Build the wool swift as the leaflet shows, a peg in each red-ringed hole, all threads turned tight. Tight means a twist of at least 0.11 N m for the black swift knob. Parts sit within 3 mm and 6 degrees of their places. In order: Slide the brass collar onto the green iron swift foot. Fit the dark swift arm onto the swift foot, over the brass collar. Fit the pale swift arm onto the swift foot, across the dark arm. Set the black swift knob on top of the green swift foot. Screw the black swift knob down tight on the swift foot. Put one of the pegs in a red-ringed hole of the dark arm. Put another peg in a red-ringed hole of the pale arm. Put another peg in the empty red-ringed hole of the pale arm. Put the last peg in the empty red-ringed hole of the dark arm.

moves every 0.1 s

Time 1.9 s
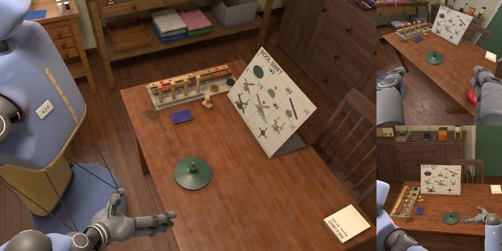C550 R469715355546558567585492449152t500408677i515590678m485590678e338717271

R499498502
hold
R500495501e496496500
R500492501e496492500
R500488501e496488500
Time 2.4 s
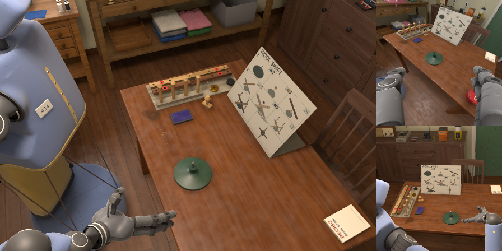C550 R469713355546558567585492449152t500408677i515590678m485590678e338716271

R499485502e496485500
R499481502e496482500
R499479502e496479500
R500476501e497477500
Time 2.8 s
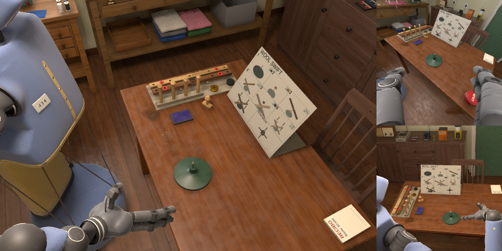C550 R469706355546558567585492449152t500408677i515590678m485590678e338709271

R500473501e498476500
R499470502e499475500
R499472502e498475500
R500475502e496476500
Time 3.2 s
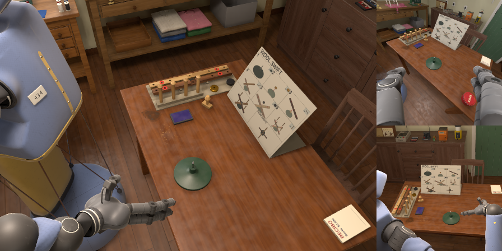C550 R469694355546558567585492449152t500408677i515590678m485590678e339699271

R500475501e496476500
R499475501e496476500
R499474502e496476500
R500475502e496475500
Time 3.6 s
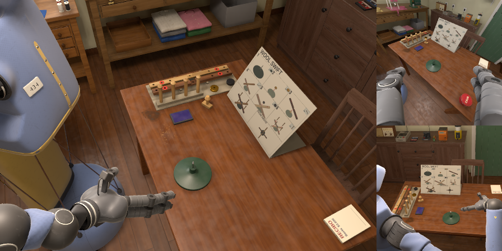C550 R469683355546558567585492449152t500408677i515590678m485590678e339689271

R500475502e496475500
R499475501e496475500
R499475502e496476500
R499475502e496475500
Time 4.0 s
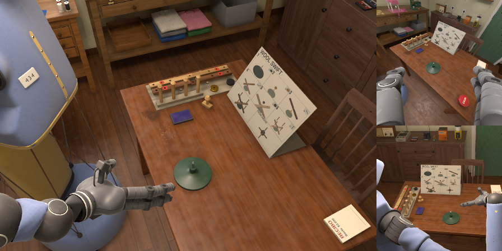C550 R469673355546558567585492449152t500408677i515590678m485590678e339679271

R500476502e495475500
R500476501e495475500
R499475501e496476500
R499474502e496476500
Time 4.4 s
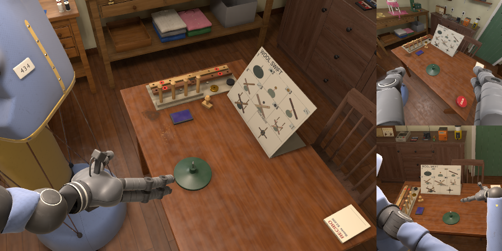C550 R469664354546558567585492449152t500408677i515590678m485590678e339669271

R499474502e496475500
R499476502e495475500
R499476502e495475500
R500476502e496476500
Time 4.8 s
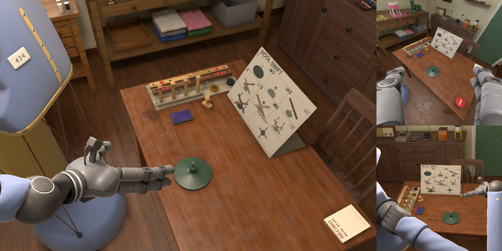C550 R469654355546558567585492449152t500408677i515590678m485590678e339659271

R500474502e497475500
R499474502e496475500
R499475502e495475500
R499475501e495475500
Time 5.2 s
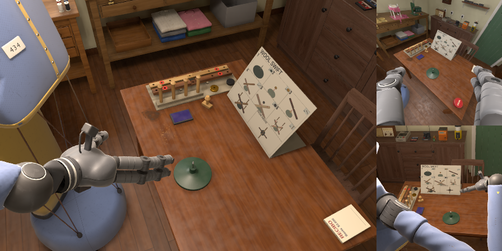C550 R469644355546558567585492449152t500408677i515590678m485590678e339649271

R499474501e496475500
R499474502e496475500
R500475502e496475500
R500476502e495475500
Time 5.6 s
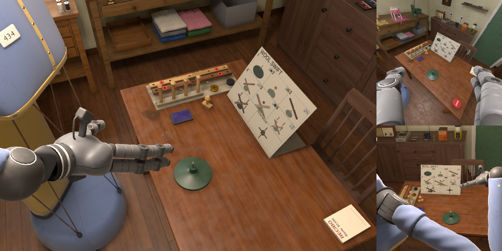C550 R469634355546558567585492449152t500408677i515590678m485590678e339639271

R499476502e495476500
R499476502e495476500
R499476502e495475500
R499477502e494475500
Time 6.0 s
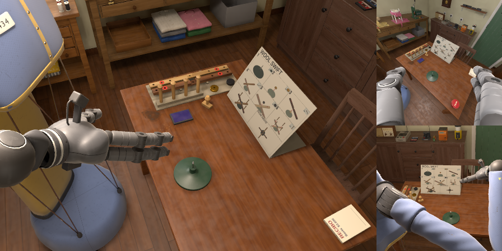C550 R469624355546558567585492449152t500408677i515590678m485590678e339629271

R499479502e493476500
R499483502e493479500
R499487502e494485500
R499490502e496491500
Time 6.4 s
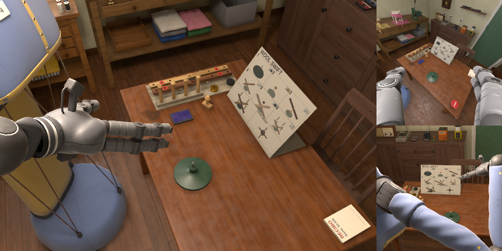C550 R469618355546558567586492449152t500408677i515590678m485590678e338621271

R500493502e496495500
hold
hold
hold
R499497502 B500501502
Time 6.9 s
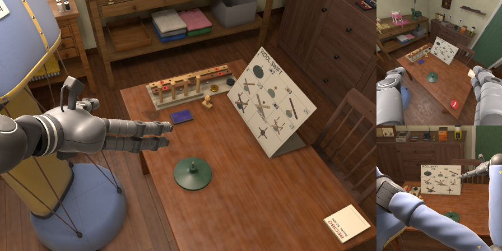C550 R469617355546558567585492449152t500408677i515590678m485590678e338620271

B499503510
B497507523
B496511538
B494514551
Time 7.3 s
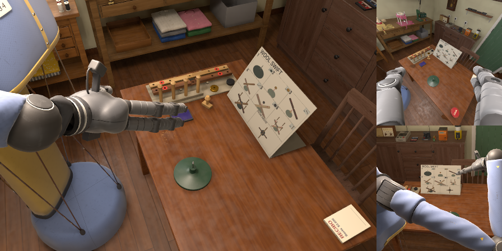C550 R478617369540558571589492456152t500408677i515590678m485590678e351621274

B493517561
B492519569
B491521574
B490522577
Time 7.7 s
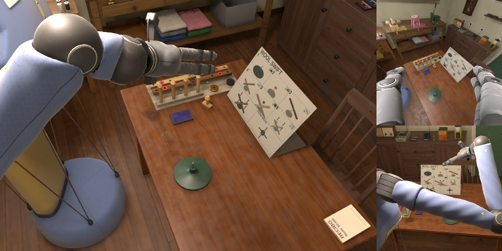C550 R494617409525558577596492475152t500408677i515590678m485590678e387620289

B491522576
B491521573
B492519567
B493516558
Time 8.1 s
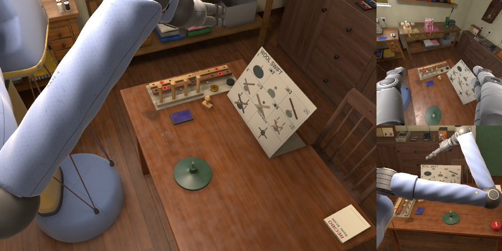C550 R501617451508558581600492495152t500408677i515590678m485590678e422620312

B495513547
B496510533
B498506520
hold
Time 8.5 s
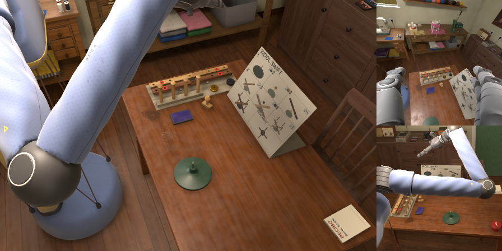C550 R501617469502558581600492504152t500408677i515590678m485590678e437620326

hold
hold
hold
hold
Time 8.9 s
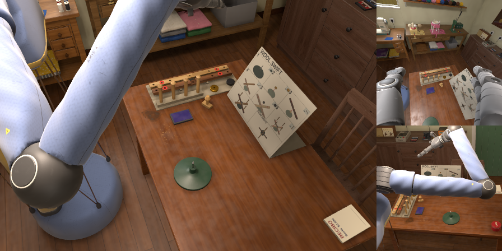C550 R502617468502558581600492504152t500408677i515590678m485590678e438620327

R499503509498499499500t500503500i500497500m500497500
R501509516495498498500t500512500i500489500m500489500e516503511
R505520525493497497500i500488500m500488500e528508521
R507530530490496496500t500510499i500489499m500489499e535512529
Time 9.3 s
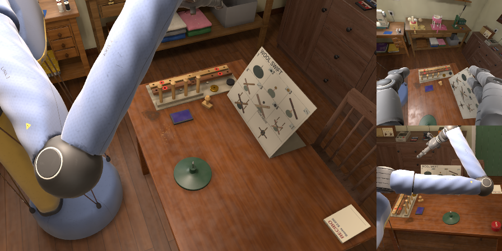C550 R503624475501564577599489508137t500419677i515579679m485579679e446623332

R506537533489495496500t500508499i500490499m500490499e535512531
R506536533490496495500t500507500i500489500m500489500e531504528
R505537533490496494500t500506500i500488500m500488500e526496522
R505539534489496494500t500506500i500488500m500488500e526487521
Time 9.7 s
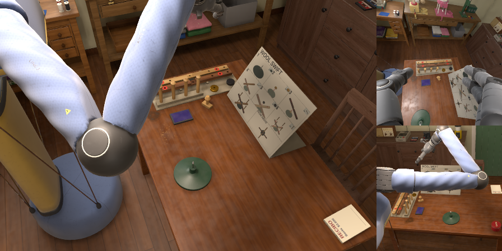C550 R507641488501574567597484516115t500428677i515565678m485565678e460625345

R505541535489496493500t500507500i500488500m500488500e527482523
R506542535489495493500t500508500i500488500m500488500e527481524
R507543535490496493500t500508500i500488500m500488500e526479524
R507543534490496493500t500509500i500488500m500488500e526482527
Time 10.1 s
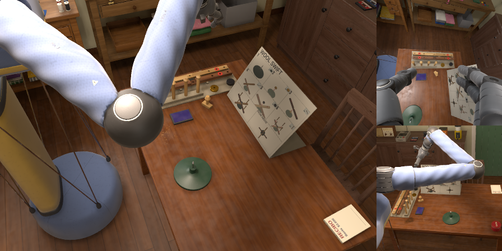C550 R511659503504583555594479526091t500437677i515551678m485551678e473618357

R506543534490496492500t500509500i500488500m500488500e526488531
R506543534491496492500t500510500i500488500m500488500e526495537
R506543534491496492500t500510500i500488500m500488500e524506539
R505543534491496491500t500511500i500488500m500488500e523510542
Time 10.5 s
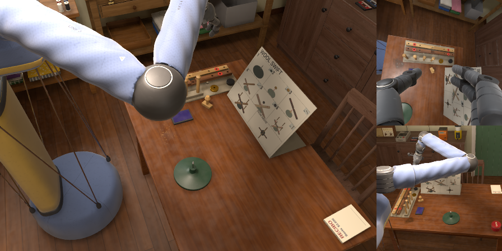C550 R514678516510589544589473536065t500449677i515537678m485537678e484615373

R505544534492496491500t500512500i500488500m500488500e521503540
R505543534492495491500t500512500i500495500m500495500e520503543
R506544533492496491500t500512500i500495500m500495500e517513544
R505545534492496491500t500512500e515519545
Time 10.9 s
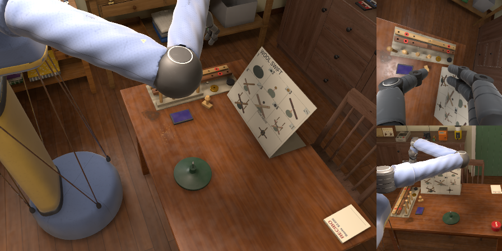C550 R518698530518592534583467545042t500464677i515528678m485528678e493618392

R505545534493496490500t500501500
R505545533493496490500t500508498i500492498m500492498
R505545532494496491500t500505500i500499500m500499500
R505544532494496491500t500508498i500496499m500496499
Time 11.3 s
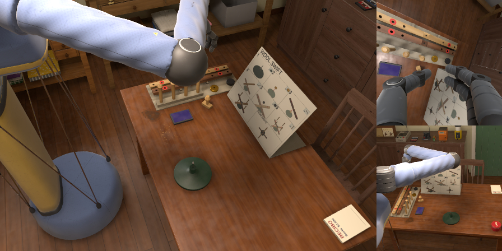C550 R521717543527592526575462554030t500471676i515524677m485524677e497627412

R503540527495497491500t500499501i500503501m500503501e502521535
R502533522496497493500t500500501e500518527
R501523514498498495500t500499501e499513516
R500514509499499497500
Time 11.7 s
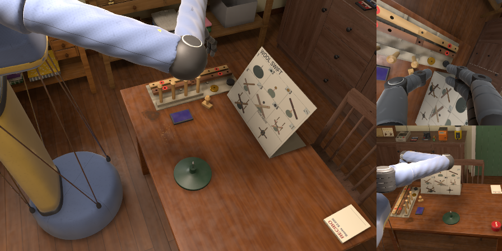C550 R523730551534591523569459559031t500472677i515526678m485526678e498633425

R499507504500500498500
R499503502
hold
hold
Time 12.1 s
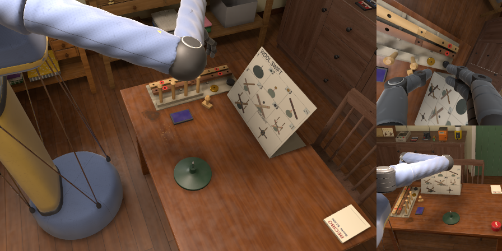C550 R523732552535591523569458559031t500472677i515526678m485526678e498635426

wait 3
R498498502
R497497502
hold
hold
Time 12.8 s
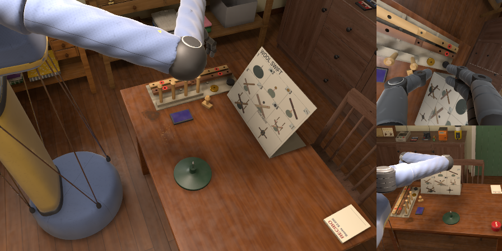C550 R523731552535591523569458559031t500472677i515526678m485526678e498635426

hold
R502499501498500503500
R506499501496500506500
R512503502494500509500
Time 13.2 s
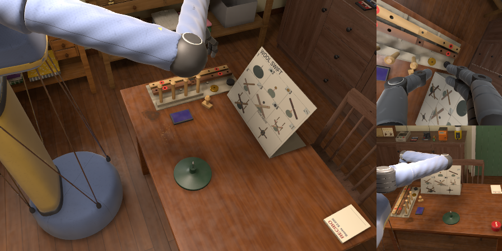C550 R524731552530593520571464560031t500472677i515526678m485526678e498634428

R515510502492500512500
R517520502490500514500e504494538
R518529501490500515500e505488546
R516538501492500512500e501498544
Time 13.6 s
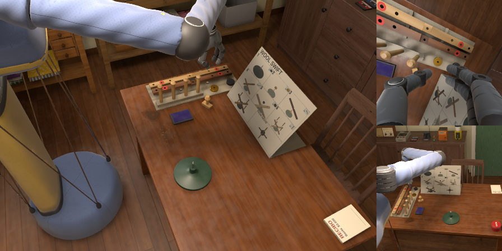C550 R532742552510599507576488564031t500472677i515526678m485526678e500631443

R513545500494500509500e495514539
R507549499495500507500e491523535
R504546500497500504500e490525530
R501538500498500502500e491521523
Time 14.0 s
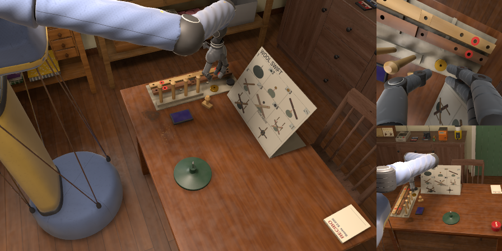C550 R535760552501600501577499564031t500472677i515526678m485526678e497638457

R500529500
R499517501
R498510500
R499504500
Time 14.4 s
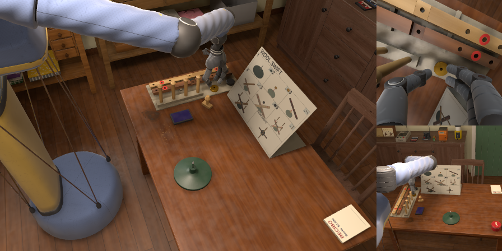C550 R536770552500600500577500564031t500472677i515526678m485526678e495643461

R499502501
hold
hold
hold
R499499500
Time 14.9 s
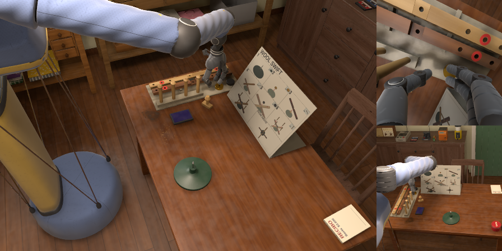C550 R536771552500600500577500564031t500472677i515526678m485526678e495643461

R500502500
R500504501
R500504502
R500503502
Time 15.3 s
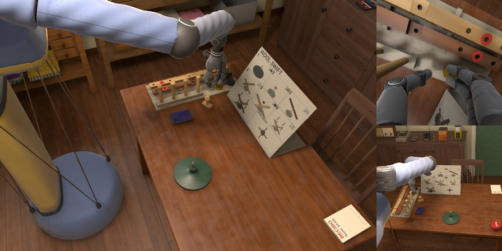C550 R536772553500600500577500564031t500472677i515526678m485526678e494644462

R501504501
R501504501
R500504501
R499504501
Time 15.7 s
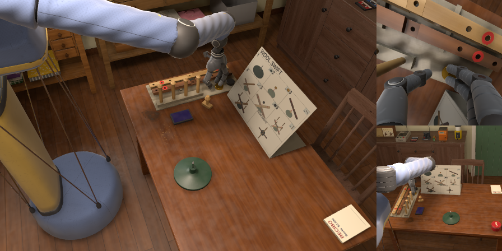C550 R537774553500600500577500564031t500472677i515526678m485526678e494645464

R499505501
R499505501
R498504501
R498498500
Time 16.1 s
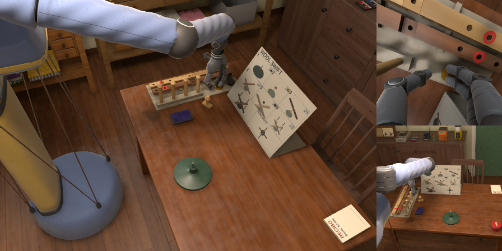C550 R537776553501600500577499564031t500472677i515525677m485525677e493646464

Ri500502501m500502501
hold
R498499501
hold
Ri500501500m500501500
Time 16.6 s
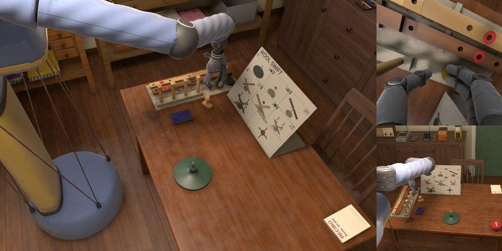C550 R537776553500600500577500564032t500472677i515526678m485526678e493646464

R498494501
R498486501
R499482501500499500500
R500485500500497500500
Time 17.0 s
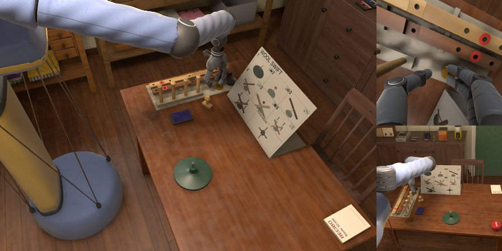C550 R537772553500600500576500564032t500472677i515527678m485527678e494644463

R502490501500492499500
R505495503500488498500
R506498504501484498500
R506499504501482498500
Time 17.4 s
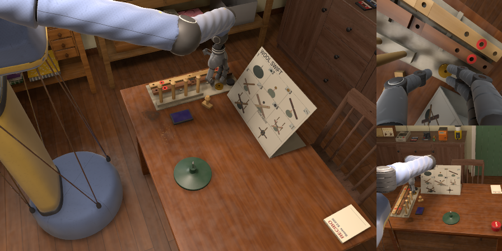C550 R539770554502600501565498576032t500472677i515527678m485527678e495642463

R507499503500482499500
R506500503499482501500
R506500504499484501500
R504500504499487501500e499494521
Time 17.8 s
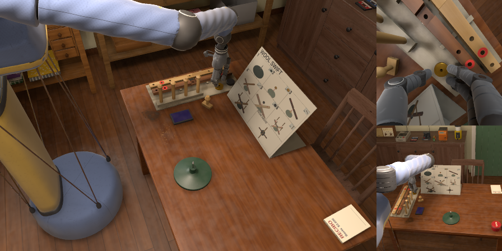C550 R542770555501600501543498590032t500472677i515527678m485527678e495639467

R502500502499491501500e499495518
R501499502499495501500
R500499501499497501500
hold
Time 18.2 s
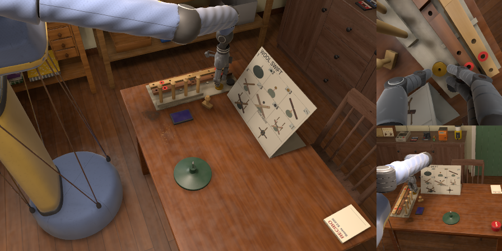C550 R543771556499600500534500594032t500472677i515527678m485527678e495637472

R499499500
hold
hold
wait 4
R499499499
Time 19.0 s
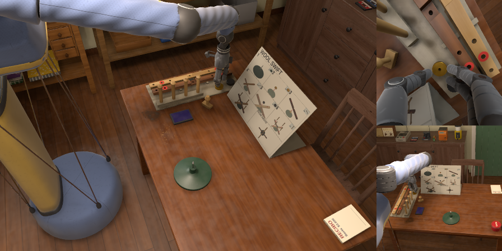C550 R543771556499600500534501594032t500472677i515527678m485527678e495637472

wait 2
R498498501
hold
R499500500
R499503500500500499500
